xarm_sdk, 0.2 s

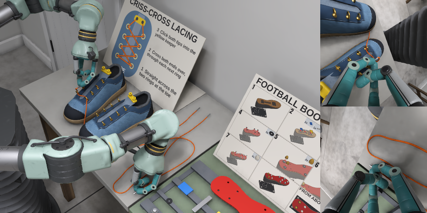R 567 -299 14, -38 -18 -91, 82 38 -42, 7, tips 0 24 112, 6 1 143, -5 1 143. L 459 108 118, -30 -41 -86, -73 -48 48, 9, tips 0 -28 102, 4 -1 145, -5 -1 145. Base. Camera 460 -954 1000, 18 69 -70, 97 -26 0
right.set_servo_cartesian([567.0, -298.9, 14.2, -154.9, 0.1, 115.0])
right.set_gripper_position(45)
right.move_thumb(0.0, 24.2, 111.6)
right.move_index(5.5, 0.9, 143.4)
right.move_middle(-5.3, 1.1, 143.4)
left.set_servo_cartesian([459.1, 107.9, 117.5, 150.7, -9.0, -51.4])
left.set_gripper_position(55)
left.move_thumb(0.0, -28.0, 102.1)
left.move_index(4.5, -1.1, 144.8)
left.move_middle(-5.1, -1.4, 144.7)
base.move(0.0, 0.0, 0.0)

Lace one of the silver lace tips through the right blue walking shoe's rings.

right.set_gripper_position(73)
right.move_thumb(0.0, 24.1, 111.6)
right.move_index(-9.5, 0.9, 134.4)
right.move_middle(8.7, -0.9, 134.4)
left.set_servo_cartesian([459.3, 107.9, 117.4, 150.6, -9.0, -51.4])
left.set_gripper_position(118)
left.move_thumb(0.0, -27.9, 101.7)
left.move_index(-12.2, 1.2, 134.9)
left.move_middle(12.6, 1.6, 133.8)
base.move(0.0, -0.2, 0.0)
